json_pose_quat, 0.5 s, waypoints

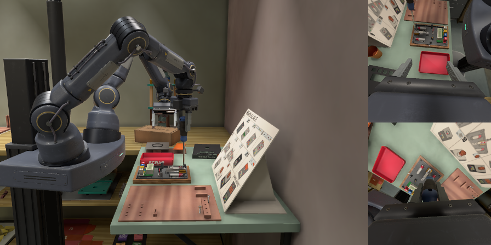R 425 112 197, 0 0 -100, 82 -57 0, 33. L 296 317 159, 15 -69 -71, -98 -20 0, 90. Base. Camera 616 -1023 443, -16 97 -19, 99 17 1
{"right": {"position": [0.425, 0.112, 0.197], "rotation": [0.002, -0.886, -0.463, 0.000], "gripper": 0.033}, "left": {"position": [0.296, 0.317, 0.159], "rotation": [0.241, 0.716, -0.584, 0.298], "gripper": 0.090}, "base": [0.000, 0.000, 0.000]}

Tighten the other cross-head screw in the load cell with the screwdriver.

{"right": {"position": [0.422, 0.110, 0.198], "rotation": [0.000, -0.519, -0.855, -0.002], "gripper": 0.000}, "left": {"position": [0.295, 0.318, 0.159], "rotation": [0.239, 0.717, -0.584, 0.297]}, "base": [-0.001, 0.000, 0.001]}
